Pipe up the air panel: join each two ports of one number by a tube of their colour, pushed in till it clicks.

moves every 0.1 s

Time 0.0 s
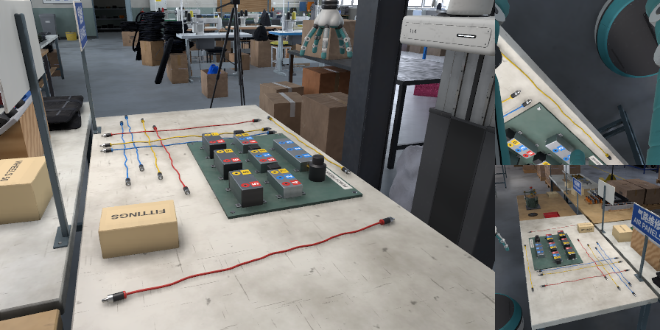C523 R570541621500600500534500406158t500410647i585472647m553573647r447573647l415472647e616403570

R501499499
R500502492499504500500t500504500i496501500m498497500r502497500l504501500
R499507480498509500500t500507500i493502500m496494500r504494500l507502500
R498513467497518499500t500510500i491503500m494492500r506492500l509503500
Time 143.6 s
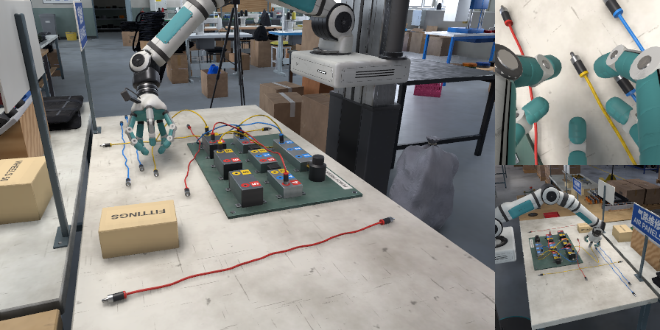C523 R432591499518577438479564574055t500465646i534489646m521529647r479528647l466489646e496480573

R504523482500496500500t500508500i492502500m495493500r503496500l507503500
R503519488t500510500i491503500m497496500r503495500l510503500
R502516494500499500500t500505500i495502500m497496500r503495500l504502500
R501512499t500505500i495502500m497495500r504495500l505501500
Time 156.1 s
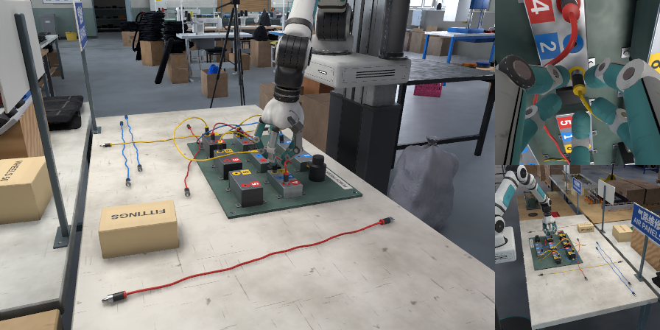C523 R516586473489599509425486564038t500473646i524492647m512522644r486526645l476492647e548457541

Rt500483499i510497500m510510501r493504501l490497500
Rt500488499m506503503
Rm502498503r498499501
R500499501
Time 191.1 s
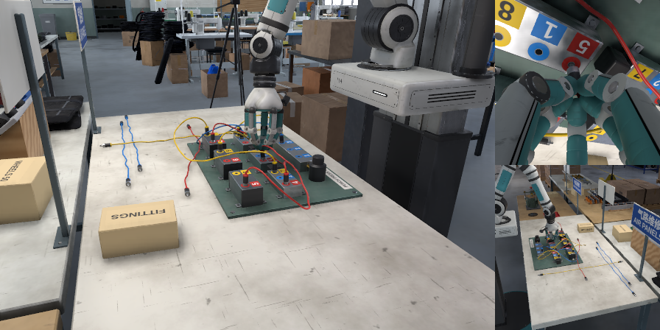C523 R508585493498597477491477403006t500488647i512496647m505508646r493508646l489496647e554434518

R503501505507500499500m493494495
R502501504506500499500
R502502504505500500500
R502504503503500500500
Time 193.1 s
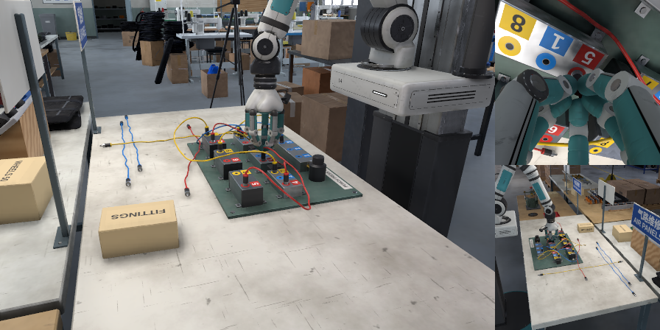C523 R508586495499599486491486401010t500486647i513495647m507510647r494511647l487495647e554434516

Rt500490500i509497500m504512498r496513498l490497500
Rt500489500i511497500m507515498r493516498l489497500
Rt500489500i511496500m509518499r490517499l488496500
Rt500489500i512496500m511518499r489512500l488496500
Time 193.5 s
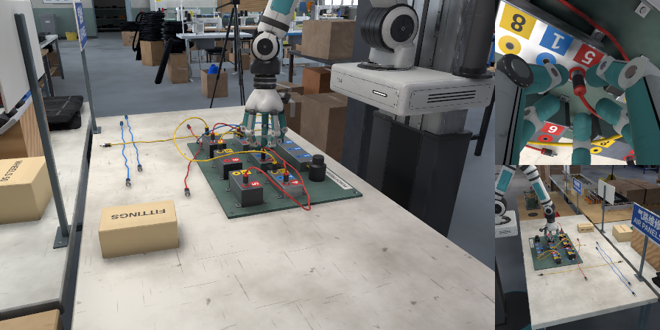C523 R508586495499599486491486401043t500472647i525492646m515525644r486527644l474492646e554434516

Rt500490500i511497500m511517499r491505502l490497500
Rm509512500r495500502
Ri504499500m507507501
R501499501m501497502
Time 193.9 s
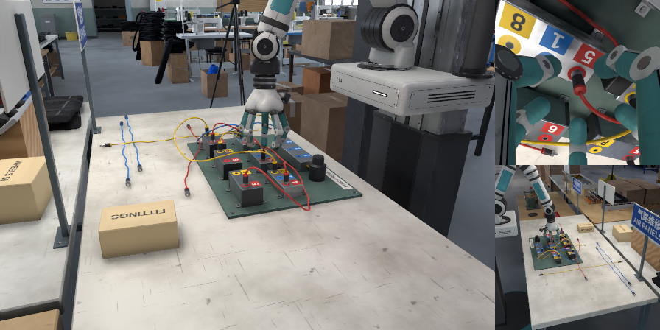C523 R508586495499599486491486401063t500464647i534489646m525539644r479530646l467489646e554434516

R501496501m497492502
R501491501m496491502
R500481502500504500500
R496472504499510500500
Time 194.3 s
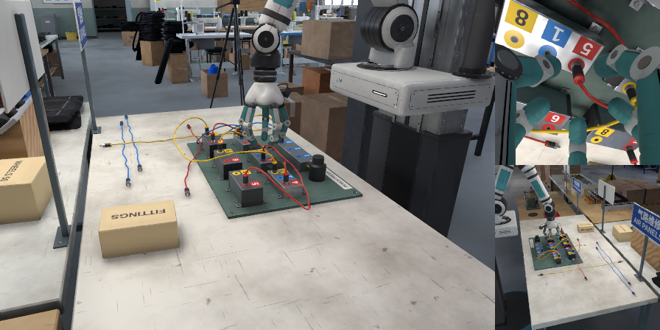C523 R508580495498599486487486402057t500464647i534489646m522530646r479529646l466489646e559432517

R483469510498520500500
R470472516498529500500m499499500
R463483519497534500500
R461493520496535500500
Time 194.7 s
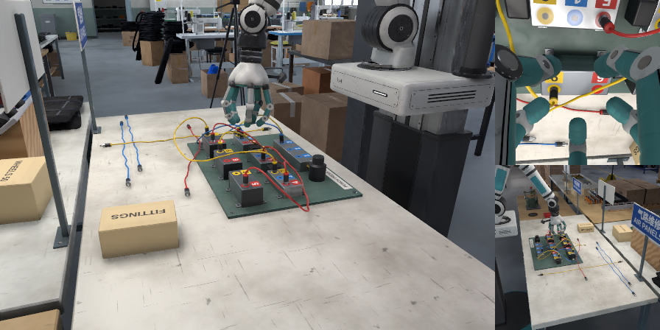C523 R494570501492598484445482418056t500464647i534489646m521529646r479529646l466489646e564429521

R463498519496535500500
R466499518495534500500
R468500517494534500500
R469500517494535500500
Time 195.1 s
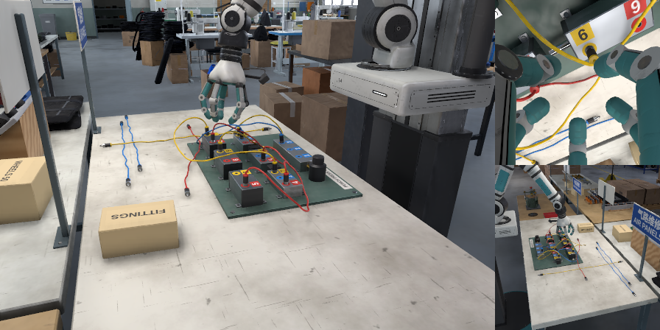C523 R478570509484597483411478459056t500464647i534489646m521529646r479529646l466489646e556432524

R470499516493535500500
R472499515492534500500
R472500515492533500500
R473500515491533499500
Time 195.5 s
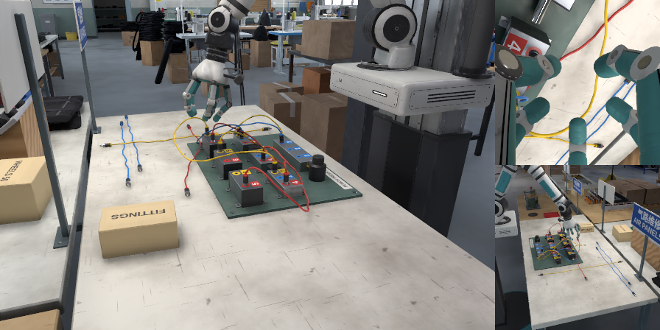C523 R465570515476595482403478512056t500464647i534489646m521529646r479529646l466489646e550435526

R473501514490534499500
R474501514489534499500
R474502514488533499500
R473503515488533500500
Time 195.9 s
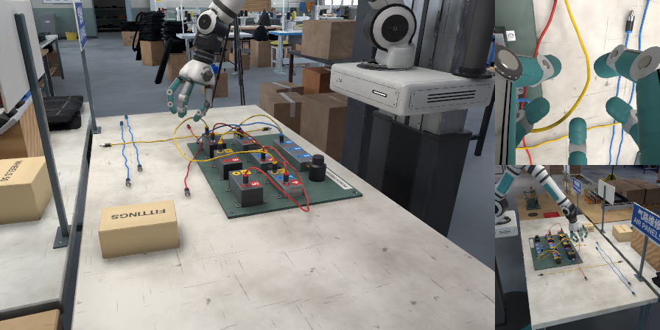C523 R452572521468593480423487562056t500464647i534489646m521529646r479529646l466489646e543439529

R473505515488532499500
R474506513487532499500
R474506513486532499500
R474506514485532499500
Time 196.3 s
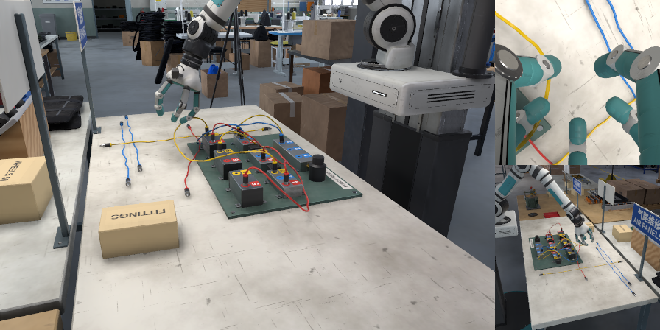C523 R439574527461589479462505592056t500464647i534489646m521529646r479529646l466489646e536445532

R474507515485531499500
R473508515484531498500
R472508514483531498500
R472508514483530498500
